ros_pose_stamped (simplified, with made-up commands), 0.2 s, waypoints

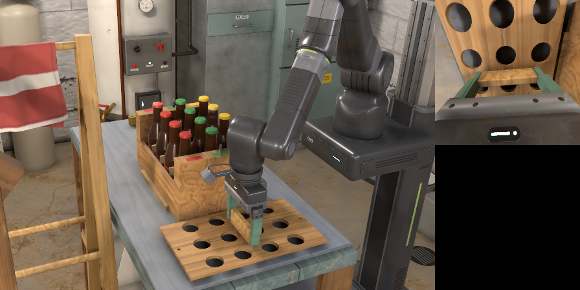R 557 234 53, 0 0 -100, 0 -100 0, 99. Base. Camera 1050 1099 741, -39 -81 -44, -90 43 3
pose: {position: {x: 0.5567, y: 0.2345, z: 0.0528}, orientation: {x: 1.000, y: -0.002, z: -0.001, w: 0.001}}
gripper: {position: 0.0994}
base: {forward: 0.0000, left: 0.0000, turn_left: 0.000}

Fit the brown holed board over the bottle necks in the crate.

pose: {position: {x: 0.5564, y: 0.2348, z: 0.0538}, orientation: {x: 1.000, y: -0.002, z: -0.002, w: 0.001}}
gripper: {position: 0.0594}
